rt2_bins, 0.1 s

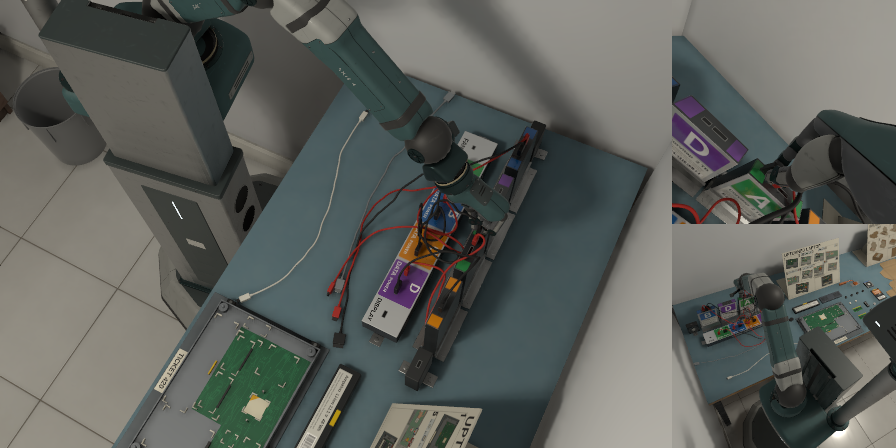R -94 -642 182, -9 1 -100, -14 -99 0, 0, tips 17 37 126, 16 54 126, 7 45 63. Base. Camera -722 -698 1431, 39 22 -89, 35 -93 -7

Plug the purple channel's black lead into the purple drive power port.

0 128 128 128 128 128 128 255 128 128 128 128 128 128 128 128 128 128 128 128
